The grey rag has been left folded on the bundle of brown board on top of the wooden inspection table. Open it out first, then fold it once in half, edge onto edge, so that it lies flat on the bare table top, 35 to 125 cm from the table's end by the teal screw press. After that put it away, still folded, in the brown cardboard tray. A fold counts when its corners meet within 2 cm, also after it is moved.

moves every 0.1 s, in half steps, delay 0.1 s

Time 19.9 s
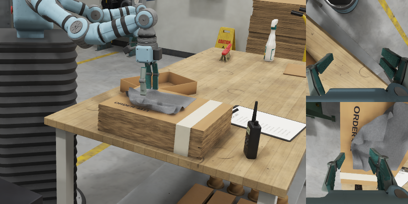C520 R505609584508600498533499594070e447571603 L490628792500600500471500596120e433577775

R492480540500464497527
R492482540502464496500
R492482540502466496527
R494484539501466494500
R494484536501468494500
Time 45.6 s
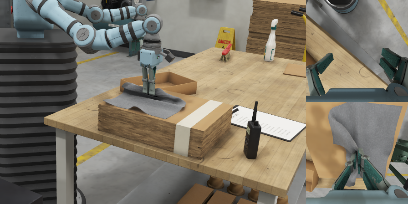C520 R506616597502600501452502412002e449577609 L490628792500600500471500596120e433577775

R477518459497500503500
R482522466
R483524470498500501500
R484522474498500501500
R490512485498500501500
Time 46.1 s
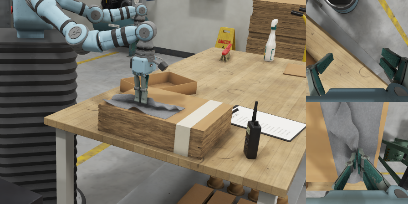C520 R500622587499600500452499412002e444577603 L490628792500600500471500596120e433577775

hold
hold
hold
hold
hold
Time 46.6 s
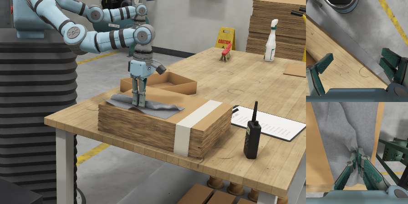C520 R499623585499600499452498412002e443577603 L490628792500600500471500596120e433577775

R500500500500500500537
hold
hold
hold
hold
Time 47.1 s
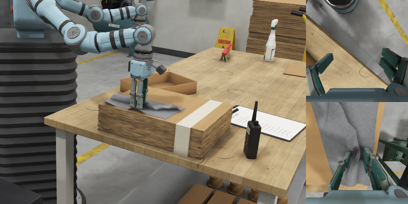C520 R499623585499600499452498412035e443577603 L490628792500600500471500596120e433577775

hold
R500490500
R500474500
R503458500
R507446502502502499500
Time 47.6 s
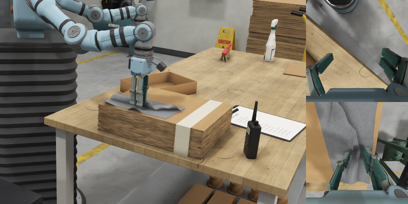C520 R499620585499600499452498412040e444576603 L490628792500600500471500596120e433577775

R512448505500502497520
R517464504496502495500
R521474506495504494539
R525480508493504495500
R528484508491504495529
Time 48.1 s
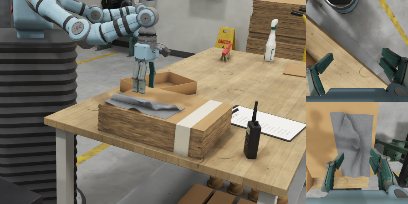C520 R503609586503600497450498414080e448572604 L490628792500600500471500596120e433577775

R530484509488504495500
R530484509485506494533
R529486510486506496500
R522490508489504496500
R511496504
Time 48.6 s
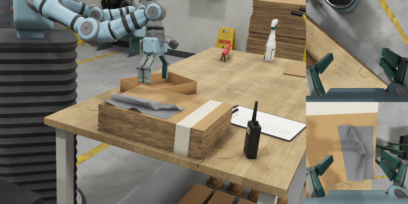C520 R511605588506599485445491417120e454571611 L490628792500600500471500596120e433577775

hold
hold
hold
hold
R501506507503500503476
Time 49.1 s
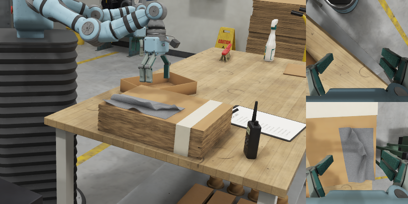C520 R512605588507598484445490417120e455571613 L490628792500600500471500596120e433577775

R500516513505500503460
R500520516507500505460
R499520514507500505460
R499518514507500505460
R499518514507500505460
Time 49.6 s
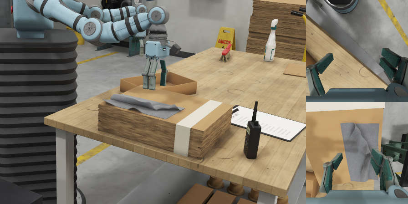C520 R512609592503599489445492417074e456571614 L490628792500600500471500596120e433577775

R500518513507500505460
R500520513505500503464
R499526511505502503500
R499534508505502503500
R499542506504500502500
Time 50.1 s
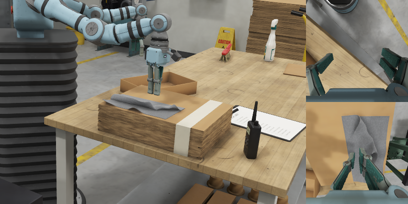C520 R512615595499600494445494417012e457572617 L490628792500600500471500596120e433577775

R500546503501500502500
R501536502
R500524500500500500514
R496510495
R493506488500500500526
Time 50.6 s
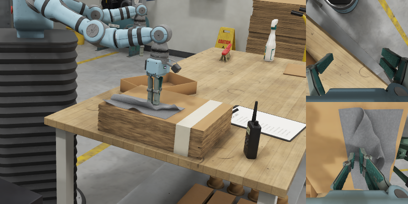C520 R512624595497600496445495417012e458573618 L490628792500600500471500596120e433577775

R491506486
R494506487502500499513
R493506485
R490506485501500502519
R490506485501500502500
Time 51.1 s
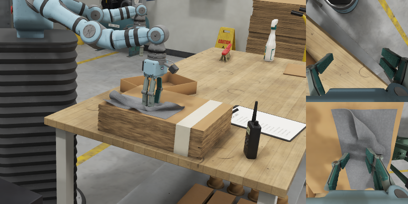C520 R510624592498600496445496417053e455574615 L490628792500600500471500596120e433577775

R491508486500500500518
R490508485500500500500
R490508485500500500517
R490508485
R490510485501500502518
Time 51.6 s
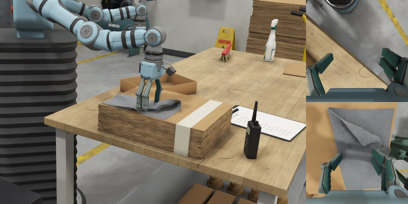C520 R508626589499600497445497416090e453575613 L490628792500600500471500596120e433577775

R490510485
R491510486500500500519
R491510486
R490512488
R494506492
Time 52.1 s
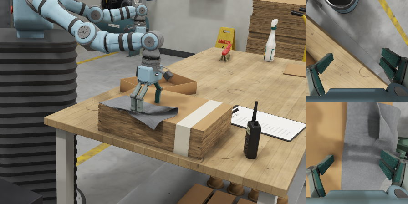C520 R505628585499600498445497416117e451575610 L490628792500600500472500596120e433577775

hold
hold
R499504498
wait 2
R499486498499502498500
R497466497497502497500
